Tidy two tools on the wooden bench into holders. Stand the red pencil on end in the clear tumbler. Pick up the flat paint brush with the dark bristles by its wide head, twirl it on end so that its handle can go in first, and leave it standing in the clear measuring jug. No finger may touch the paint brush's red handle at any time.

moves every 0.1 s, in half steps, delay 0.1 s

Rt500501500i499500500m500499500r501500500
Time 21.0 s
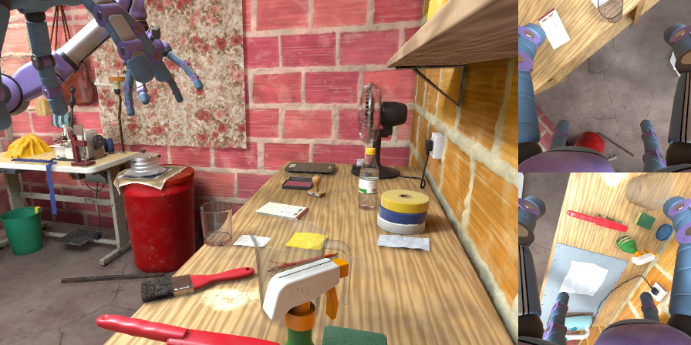C515 R449502369528596504577480440195t500390679i609500679m500609679r391500679 L432512510530595491483496402195t500610679i610500679m500390679r390500679

R500502502503500505500t500512500i488500500m500488500r512500500
R497506503507498514500
R496508507513498524500t500511500i489500500m500489500r511500500
R493508511518498529500t500506499i490500499m500490499r510500499
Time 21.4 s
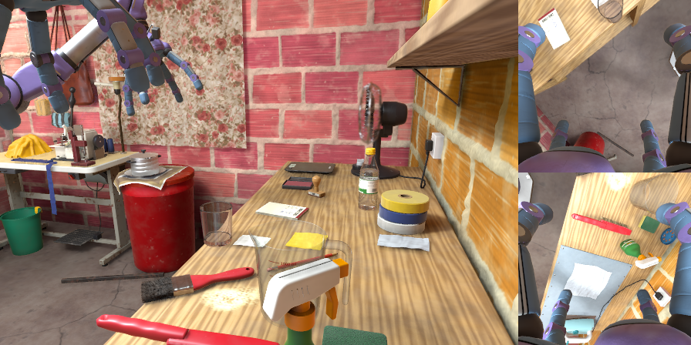C515 R448503370519598509579490440175t500402679i597500679m500597679r403500679 L432512510530595491483496402195t500610679i610500679m500390679r390500679

R490506514521496532500t500505500i489500500m500489500r511500500
R490504514521494532500t500505500i489500500m500489500r511500500
R490504514521494532500t500506500i488500500m500488500r512500500
R490502516523494532500t500508500i489500500m500489500r511500500
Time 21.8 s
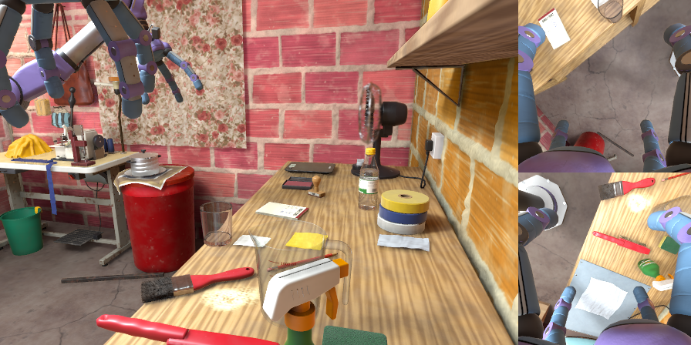C515 R445504373496597524580518443156t500409679i585500679m500585679r415500679 L432512510530595491483496402195t500610679i610500679m500390679r390500679

R487500518523494532500t500508500i489500500m500489500r511500500
R487498518523494532500t500509500i488500500m500488500r512500500
R487494518523492530500t500509500i488500500m500488500r512500500
R489494518523492530500t500509500i488500500m500488500r512500500
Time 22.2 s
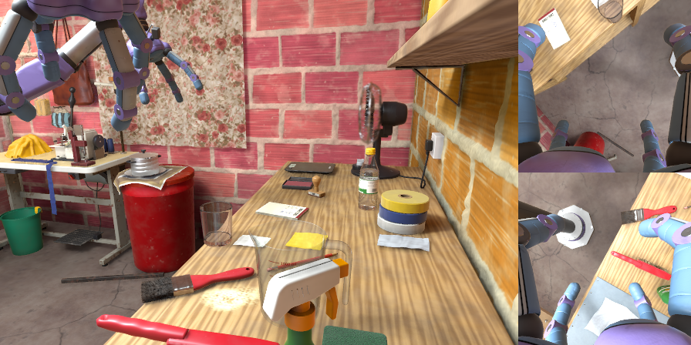C515 R442503378472588540575545453131t500420679i571500679m500571679r429500679 L432512510530595491483496402195t500610679i610500679m500390679r390500679

R489494518523492530500t500509500i488500500m500488500r512500500
R487494518523492530500t500509500i488500500m500488500r512500500
R487492518523492530500t500511500i488500500m500488500r512500500
R487492518523492530500t500512500i488500500m500488500r512500500
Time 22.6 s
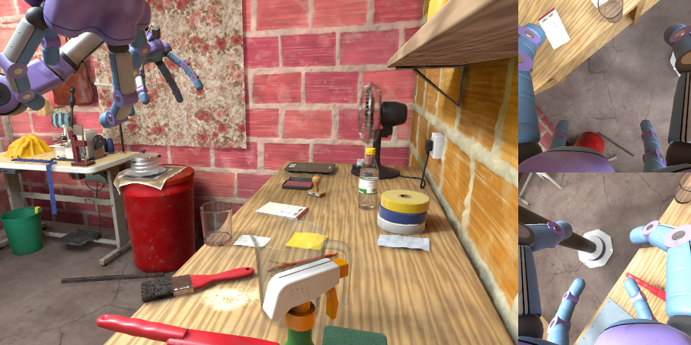C515 R438501382452571551565568467106t500431679i557500679m500557679r443500679 L432512510530595491483496402195t500610679i610500679m500390679r390500679

R489492518523490532500t500512500i487500500m500487500r513500500
R490492516523490532500t500512500i487500500m500487500r513500500
R490490516521490530500t500512500i487500500m500487500r513500500
R490492514521490530500t500512500i487500500m500487500r513500500
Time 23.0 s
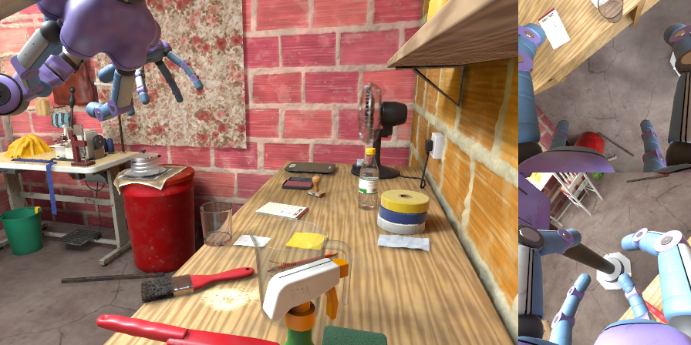C515 R436498385434549557549586484076t500447679i542500679m500542679r458500679 L432512510530595491483496402195t500610679i610500679m500390679r390500679

R490492516521490532500t500512500i487500500m500487500r513500500
R492492515521490532500t500512500i492500500m500492500r508500500
R492492515521488532500t500513499i494500499m500494499r506500499
R493492513521488532500t500513499i496500499m500496499r504500499
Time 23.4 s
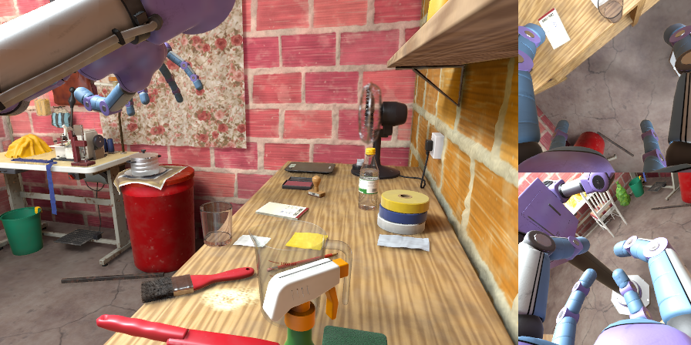C515 R433496389421523557529596501050t500462679i531500679m500531679r469500679 L432512510530595491483496402195t500610679i610500679m500390679r390500679

R495494513521488532500t500501500
R495494511521486532500t500504498i488500496m500488496r512500496
R498494510521486532500t500504500i499500500m500499500r501500500
R500494510519486531500t500504501
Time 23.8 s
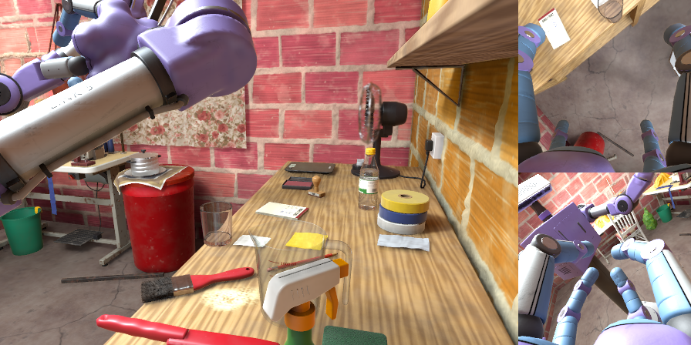C515 R432493391414495551505598518035t500469677i523500677m500523677r477500677 L432512510530595491483496402195t500610679i610500679m500390679r390500679

R500496508519484531500t500502501
R500498508520484529500t500501499i497500499m500497499r503500499
R502498507520484529500t500508496i487500494m500487494r513500494
R505498505520482529500t500503499i496500499m500496499r504500499
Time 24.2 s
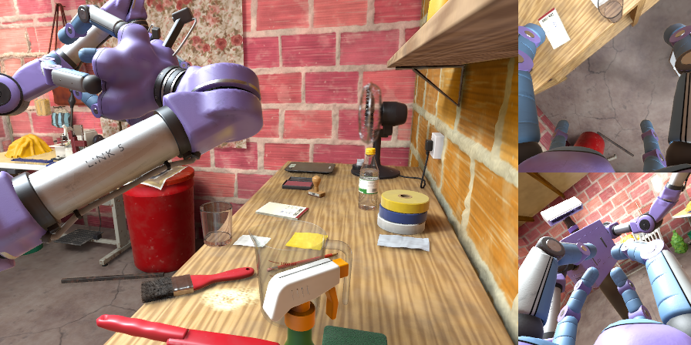C515 R432491392413470539481593530031t500472677i523500677m500523677r477500677 L432512510530595491483496402195t500610679i610500679m500390679r390500679

R507498506520482529500t500506498i494500497m500494497r506500497
R507500506520482529500t500497503i509500504m500509504r491500504
R509502504520482529500
R512504503522480528500
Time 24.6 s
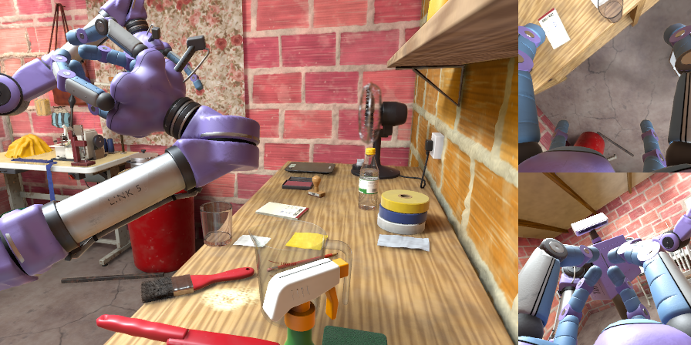C515 R434491392418447521457582539031t500474678i524500678m500524678r476500678 L432512510530595491483496402195t500610679i610500679m500390679r390500679

R514504503522480528500
R514504503522480528500
R516508504522480526500
R518508502523480524500
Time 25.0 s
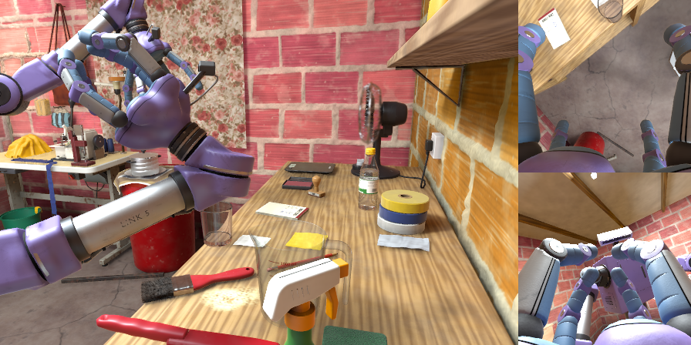C515 R438491392429430500437564543035t500472679i527500679m500527679r473500679 L432512510530595491483496402195t500610679i610500679m500390679r390500679

R520510503523480524500
R522510503525480525500
R522512503525480525500
R522514503525480523500
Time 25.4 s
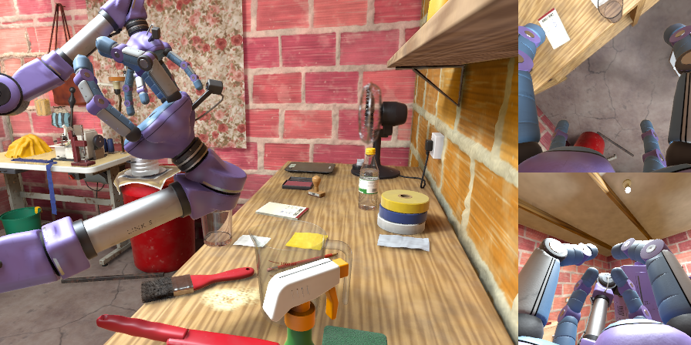C515 R443493392444421477421544542035t500472679i527500679m500527679r473500679 L432512510530595491483496402195t500610679i610500679m500390679r390500679

R524516504526480521500
R526516504528478521500
R526518504528480521500
R524520504528480521500
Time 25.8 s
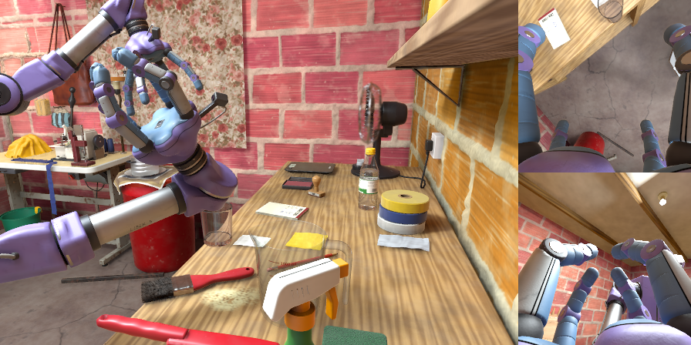C515 R449496392461420454410523536035t500472679i527500679m500527679r473500679 L432512510530595491483496402195t500610679i610500679m500390679r390500679

R526522504528480519500
R525522506530480520500
R525522506531480518500
R525522506531480518500
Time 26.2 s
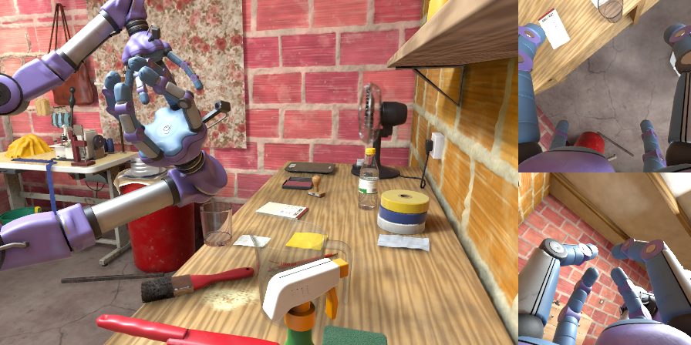C515 R455501392480428434403504526035t500472679i527500679m500527679r473500679 L432512510530595491483496402195t500610679i610500679m500390679r390500679

R527524507531480516500
R527526509531480516500
R526526511531482516500
R524528510531482516500
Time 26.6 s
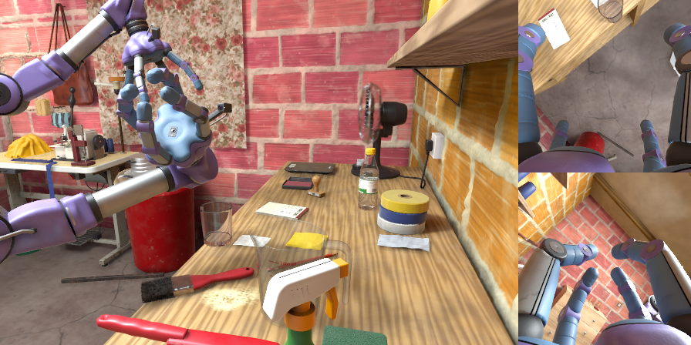C515 R461507393497444417401488511035t500472679i527500679m500527679r473500679 L432512510530595491483496402195t500610679i610500679m500390679r390500679

R524528510534482514500
R526530512534482512500
R525530514534482512500
R525532514534480512500
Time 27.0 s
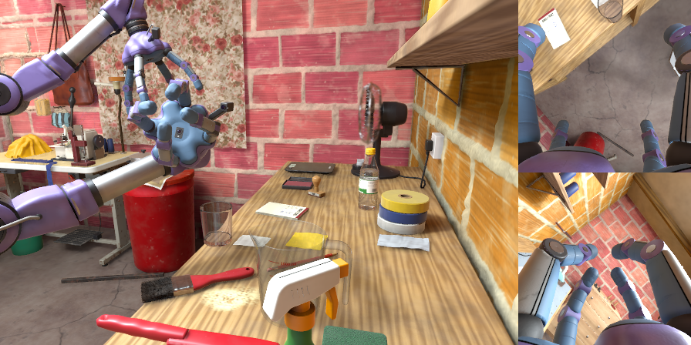C515 R467514395513465407403478495035t500472679i527500679m500527679r473500679 L432512510530595491483496402195t500610679i610500679m500390679r390500679

R525530516534480512500
R524532518534482512500
R524532518534482512500
R524534520534482510500
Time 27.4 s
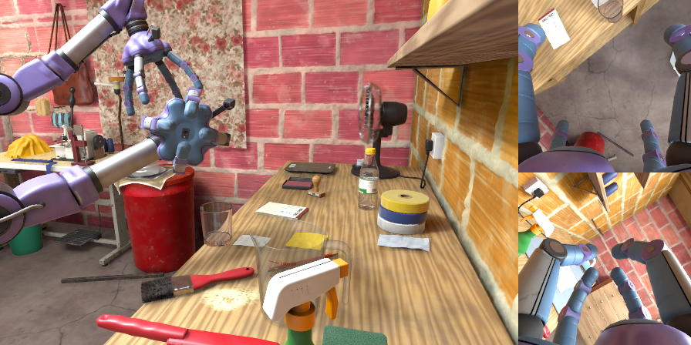C515 R473522399528491404407473476035t500472679i527500679m500527679r473500679 L432512510530595491483496402195t500610679i610500679m500390679r390500679

R525534523534482510500
R527534523534482510500
R527534525534482510500
R526534527534482512500
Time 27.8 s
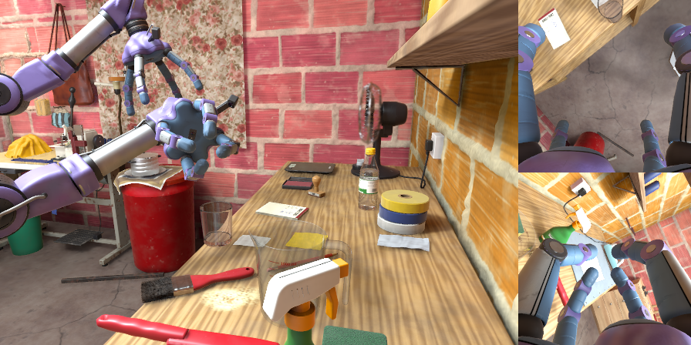C515 R479530404539516409413475458035t500472679i527500679m500527679r473500679 L432512510530595491483496402195t500610679i610500679m500390679r390500679

R526536529534480512500
R528536529534480510500
R529536532534480510500
R529536532534480512500
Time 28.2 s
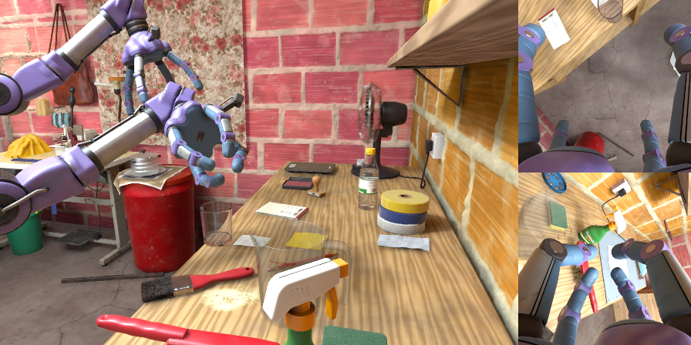C515 R485539411548541423422480441035t500472679i527500679m500527679r473500679 L432512510530595491483496402195t500610679i610500679m500390679r390500679

R529538532532480512500
R531538532532478512500
R531538534532478514500
R531538534532478514500
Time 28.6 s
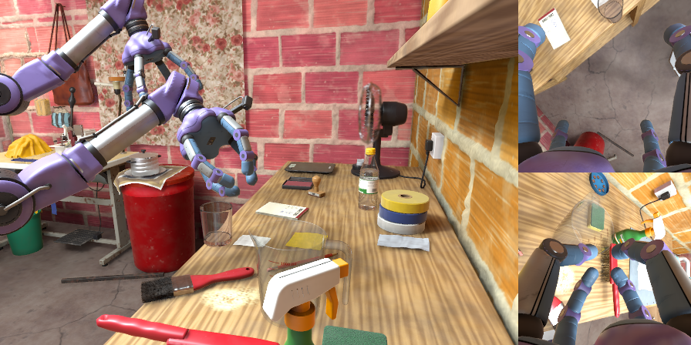C515 R492548419553561442433489427035t500472679i527500679m500527679r473500679 L432512510530595491483496402195t500610679i610500679m500390679r390500679

R529540532532478514500
R530540530532476514500
R525534525528480513500
R518526519522484510500
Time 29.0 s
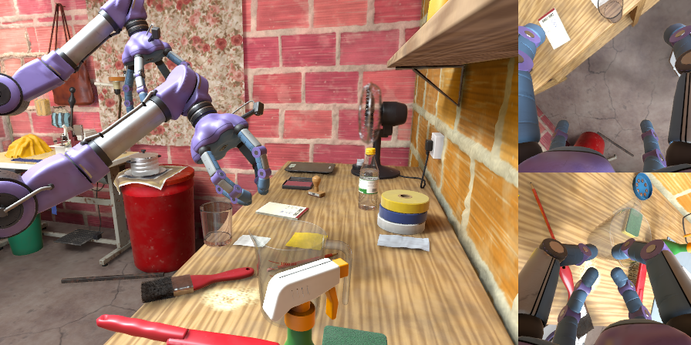C515 R498556426553577465446499416035t500472679i527500679m500527679r473500679 L432512510530595491483496402195t500610679i610500679m500390679r390500679

R512516511515490506500
hold
R500502500
hold
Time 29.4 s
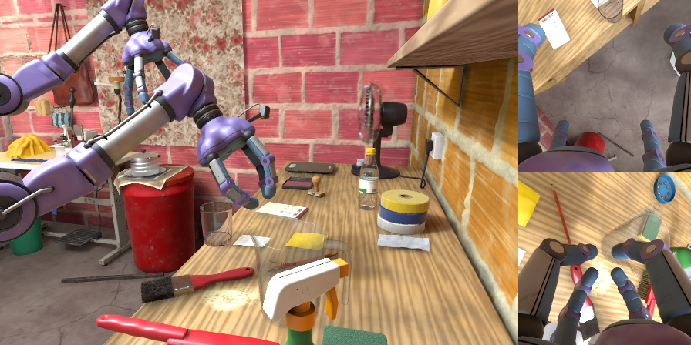C515 R499558428553580472449503414035t500472679i527500679m500527679r473500679 L432512510530595491483496402195t500610679i610500679m500390679r390500679

hold
R507508506505494503500t500506500i493500500m500493500r507500500
R512516511513490507500i490500500m500490500r510500500
R517524514522486510500t500506500i495500500m500495500r505500500
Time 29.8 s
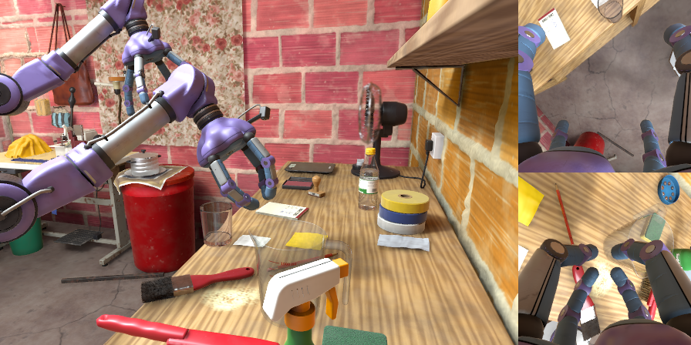C515 R500560429552582477452506412027t500477679i523500679m500523679r477500679 L432512510530595491483496402195t500610679i610500679m500390679r390500679

R518526519528484513500t500506500i494500500m500494500r506500500
R518526519530482513500t500504499i496500498m500496498r504500498
R517522516530482513500t500508496i488500494m500488494r512500494
R513526514528484511500t500504499i495500498m500495498r505500498
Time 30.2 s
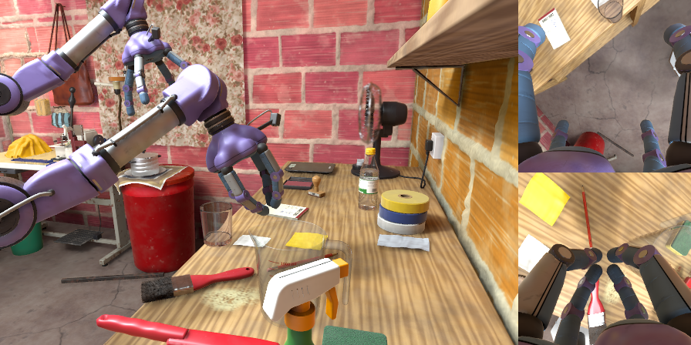C515 R503566434545589500462519410013t500483678i516500677m500516677r484500677 L432512510530595491483496402195t500610679i610500679m500390679r390500679

R514528512524488510500t500500501i501500502m500501502r499500502
R514542512517490506500i505500503r495500503
R514552510511494505500
R515564506506496501500
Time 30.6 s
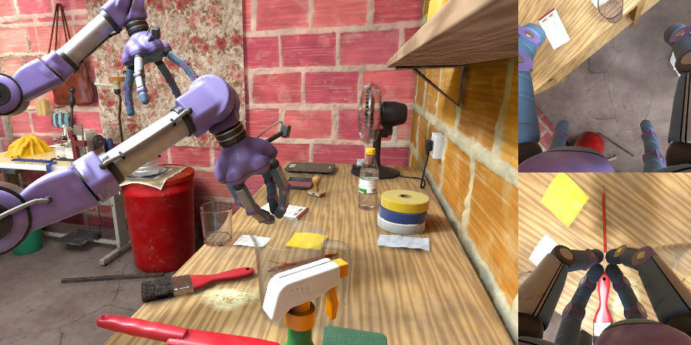C515 R506574437539591514467528410014t500483679i517500679m500516679r483500679 L432512510530595491483496402195t500610679i610500679m500390679r390500679

R519570505504498501500m500501500
R519572505502498500500
R517566504500496498500
R511552505
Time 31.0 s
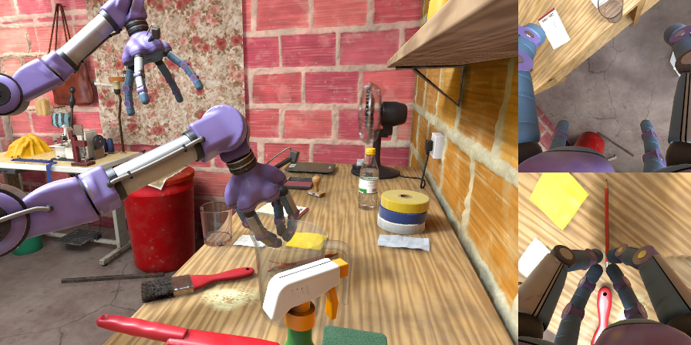C515 R510588438539591516468530410015t500483679i517500679m500517679r483500679 L432512510530595491483496402195t500610679i610500679m500390679r390500679

R506536501
R502518500
hold
hold
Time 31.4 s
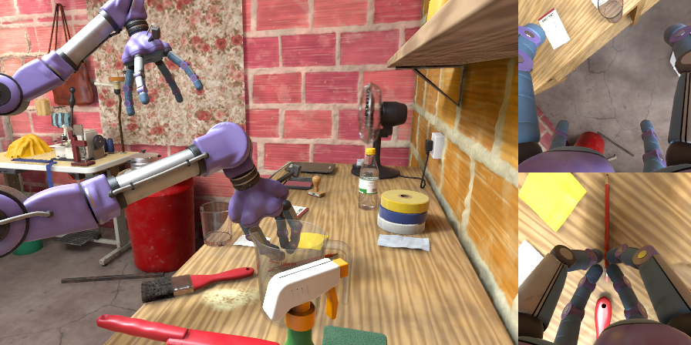C515 R511593438539591516469530410015t500483679i517500679m500517679r483500679 L432512510530595491483496402195t500610679i610500679m500390679r390500679

hold
R500502498
R501506496
R501508496
R500510498500498500500
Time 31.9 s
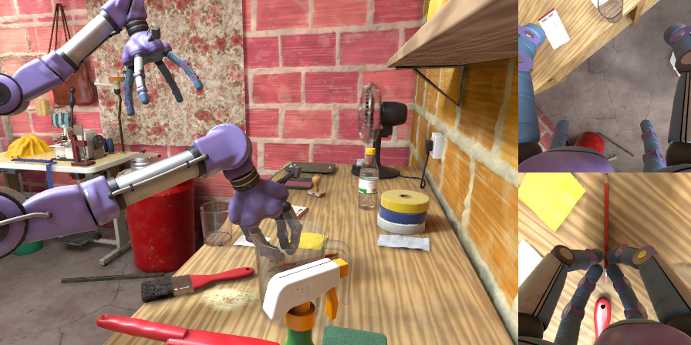C515 R511594437539591516469530410015t500483679i517500679m500517679r483500679 L432512510530595491483496402195t500610679i610500679m500390679r390500679

R500510500
R500510500
R500510500
R500512500
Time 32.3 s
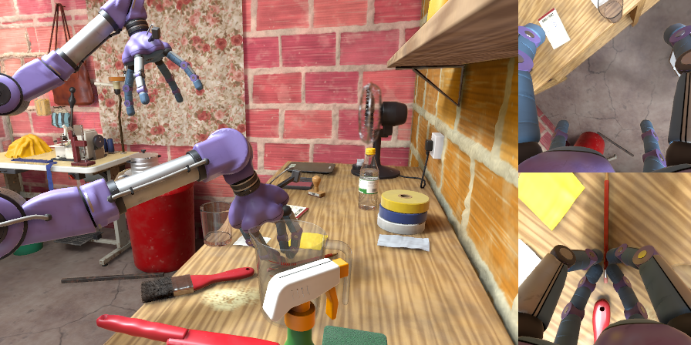C515 R511596437539591517470530409015t500483679i517500679m500517679r483500679 L432512510530595491483496402195t500610679i610500679m500390679r390500679

R500512500
R500510500
R500510500
R500512500
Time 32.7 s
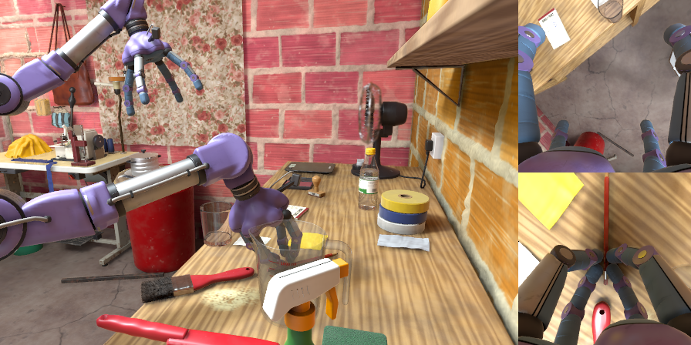C515 R511598437539590517470530409015t500483679i517500679m500517679r483500679 L432512510530595491483496402195t500610679i610500679m500390679r390500679

R500512500
R500512500
R500512500
R500500500
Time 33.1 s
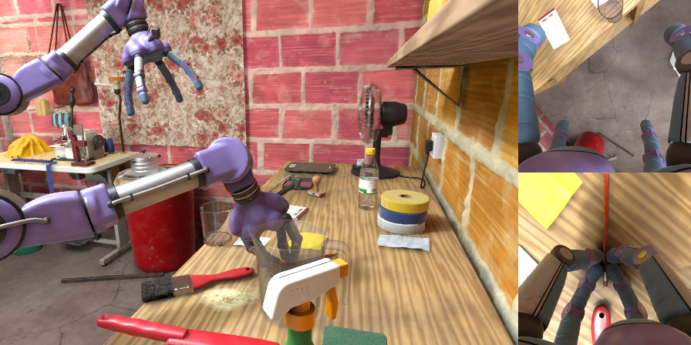C515 R511600437539590517470530409013t500483679i517500679m501516678r484499678 L432512510530595491483496402195t500610679i610500679m500390679r390500679

Rm499502501r499501501
hold
Rm499502501
R500500500
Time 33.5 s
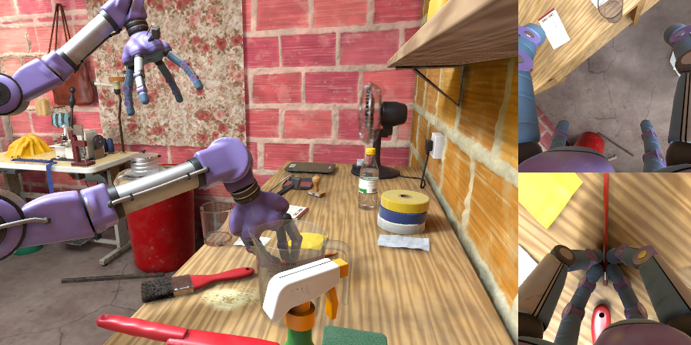C515 R511600437539591517470530409014t500483679i517500679m501517679r483500678 L432512510530595491483496402195t500610679i610500679m500390679r390500679

Rr499500501
Rm499502501
R500502500
R500504500m499502501
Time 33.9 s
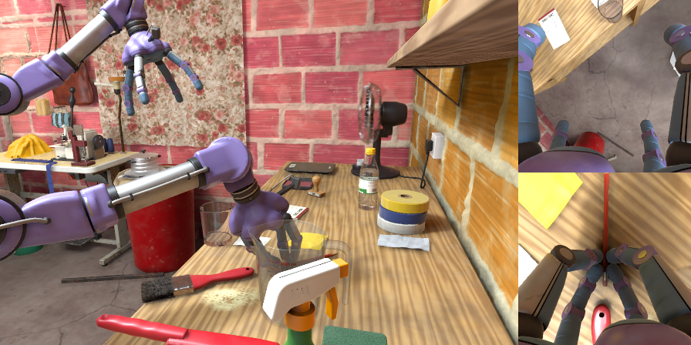C515 R511600437539590517470530409015t500483679i517500679m500517679r483500679 L432512510530595491483496402195t500610679i610500679m500390679r390500679

Rr499500500
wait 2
Rt500494499i505500500m500495499r505500499
hold
Rt500494499m499495499
R500502500t500494501i505500500m499495500r505501500
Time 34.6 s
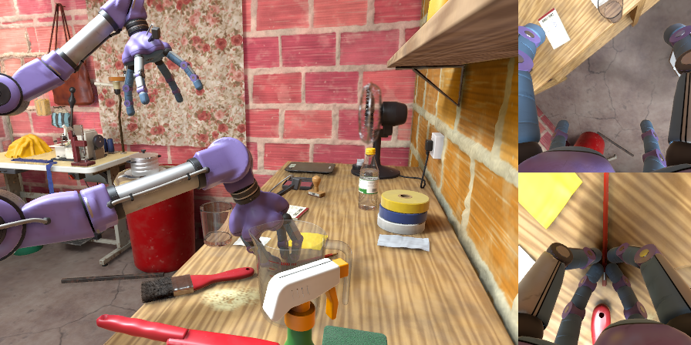C515 R511600437539591517470530409016t500478678i521500678m501514678r486499678 L432512510530595491483496402195t500610679i610500679m500390679r390500679

Ri505500500m497496499r504503499
Ri505500500m496496499r504504499
Rm495496499r504505499
Rm494496499r504506499
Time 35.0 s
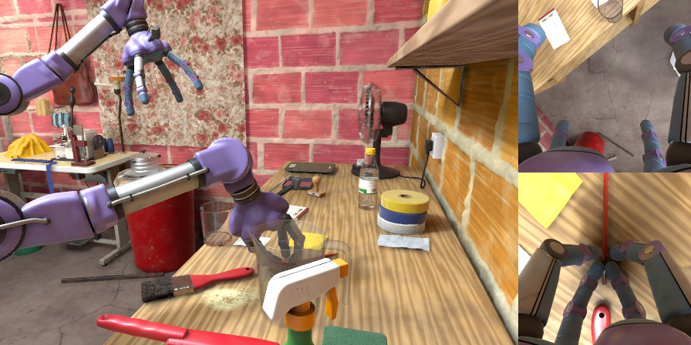C515 R511600437539590517470530409019t500473679i526500678m501512679r488499679 L432512510530595491483496402195t500610679i610500679m500390679r390500679

Rm493495499r504507499
hold
hold
hold
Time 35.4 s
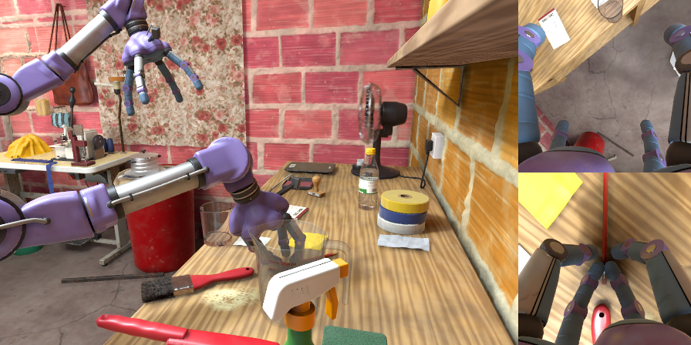C515 R511600437539590517470530410019t500473679i527500679m500512680r487499680 L432512510530595491483496402195t500610679i610500679m500390679r390500679

R500496500
R500484502501502502500
R497468503503504503500
R497456505506508501500
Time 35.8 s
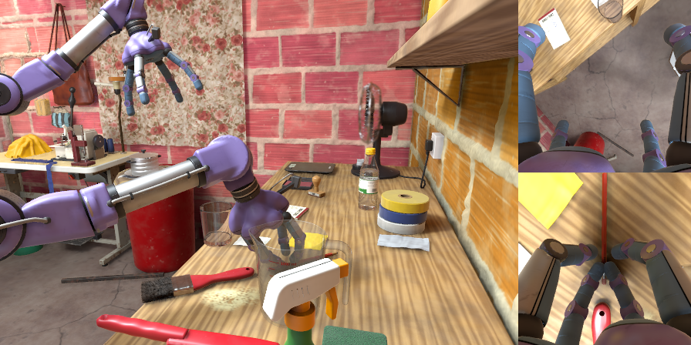C515 R511598437538591517469530410019t500473679i527500679m498512681r487501681 L432512510530595491483496402195t500610679i610500679m500390679r390500679

R492454508510514502500
R488460514513522505500
R484468517517528508500
R481472520520530509500
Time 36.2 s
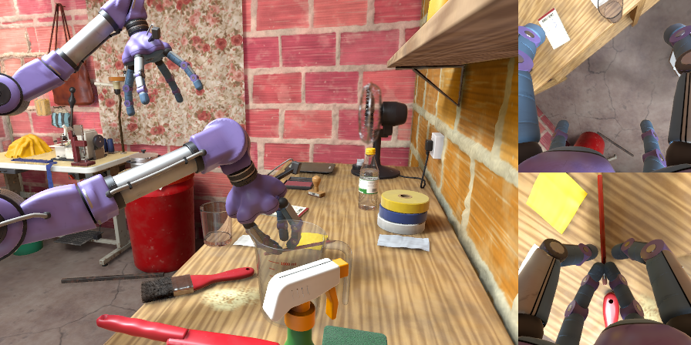C515 R509589440538590519457536417019t500473679i527500679m498512681r486501681 L432512510530595491483496402195t500610679i610500679m500390679r390500679

R481472520520530509500
R481470520520530509500
R480470522520530509500
R481472520520532509500
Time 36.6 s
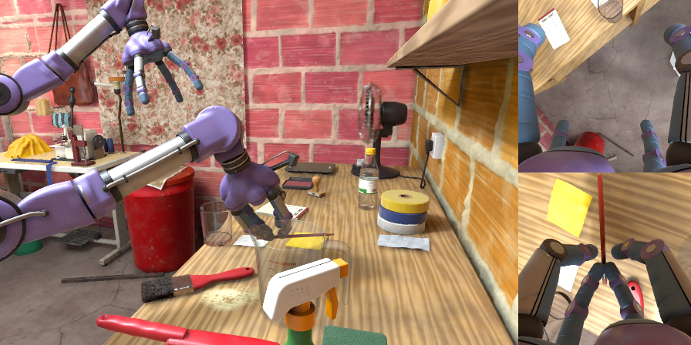C515 R505583444538589525438544435019t500473679i527500679m498512681r486501681 L432512510530595491483496402195t500610679i610500679m500390679r390500679

R483470520521532507500
R483468520521530507500
R483468520522530510500
R483468520522530510500
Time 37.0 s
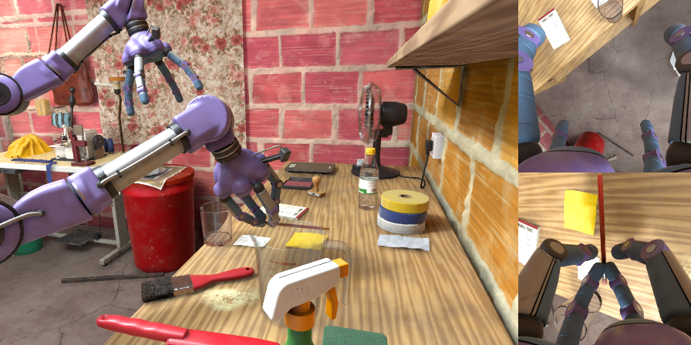C515 R501576449539587529423548459019t500473679i527500679m498512681r486501681 L432512510530595491483496402195t500610679i610500679m500390679r390500679

R481470520520530509500
R481472520520530509500
R481472520522530510500
R481474518522530510500
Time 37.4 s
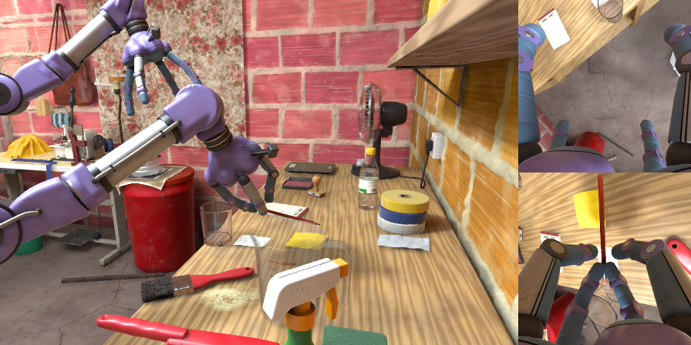C515 R497570453540585534413547485019t500473679i527500679m498512681r486501681 L432512510530595491483496402195t500610679i610500679m500390679r390500679

R481474518522528510500
R483474519522528512500
R483474519522528512500
R481474518522528512500
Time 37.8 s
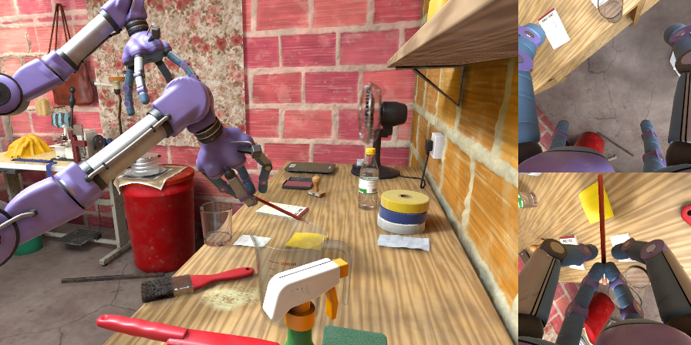C515 R493564457542582539409541512019t500473679i527500679m498512681r486501681 L432512510530595491483496402195t500610679i610500679m500390679r390500679

R481474518524528512500
R481474518524528512500
R482474516522528512500
R481470518522528510500
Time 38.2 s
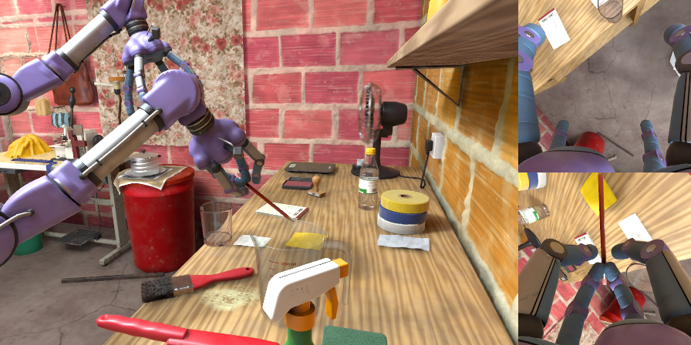C515 R489558461544578544412529537019t500473679i527500679m498512681r486501681 L432512510530595491483496402195t500610679i610500679m500390679r390500679

R483468519524528510500
R483466519526526511500
R484466517526526511500
R484466517524526510500
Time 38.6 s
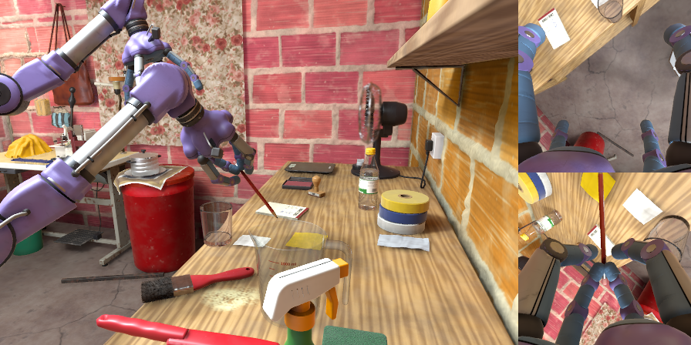C515 R486551465547574548420514558019t500473679i527500679m498512681r486501681 L432512510530595491483496402195t500610679i610500679m500390679r390500679

R484466517524526512500
R484466517526526512500
R484468515526526511500
R482472516526526511500
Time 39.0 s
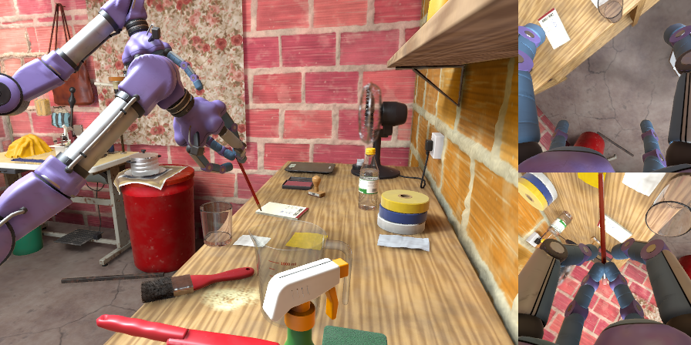C515 R482544468551568552432495573019t500473679i527500679m498512681r486501681 L432512510530595491483496402195t500610679i610500679m500390679r390500679

R482476516526526512500
R484478515526526512500
R485482513526526512500
R484486515526524512500
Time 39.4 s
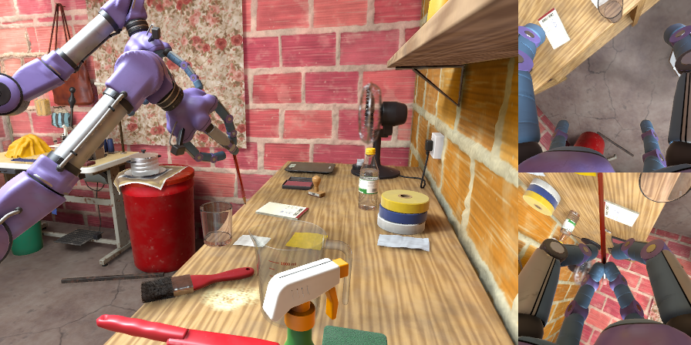C515 R479538472556563554449475582019t500473679i527500679m498512681r486502681 L432512510530595491483496402195t500610679i610500679m500390679r390500679

R484492515525524514500
R484496515525524514500
R484500515525524514500
R485500513525524514500
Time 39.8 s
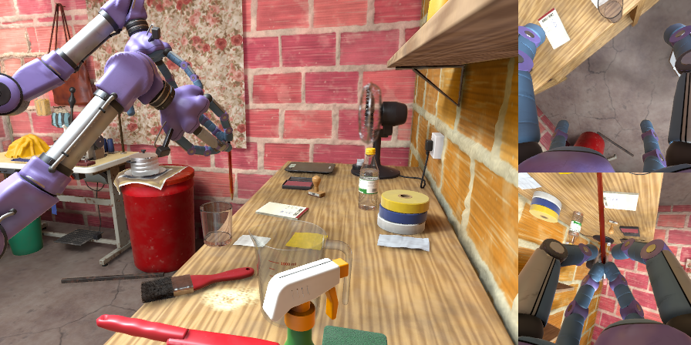C515 R475537475559559555468455583019t500473679i527500679m498512681r486502681 L432512510530595491483496402195t500610679i610500679m500390679r390500679

R487502509519518513500
R490502506515514508500
hold
R498500501504502501500
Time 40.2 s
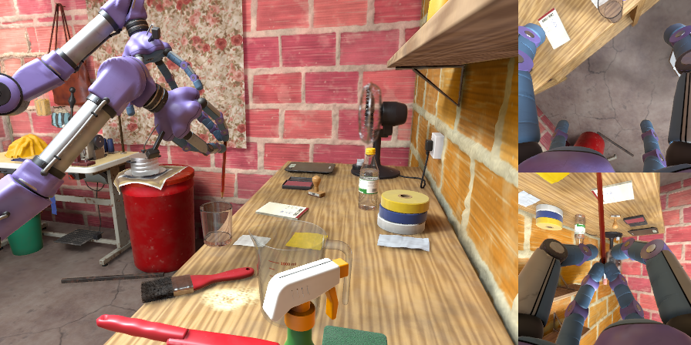C515 R473537477562556555482442579019t500473679i527500679m498512681r486502681 L432512510530595491483496402195t500610679i610500679m500390679r390500679

hold
hold
hold
R500516502499500504500
R499534504500502508500
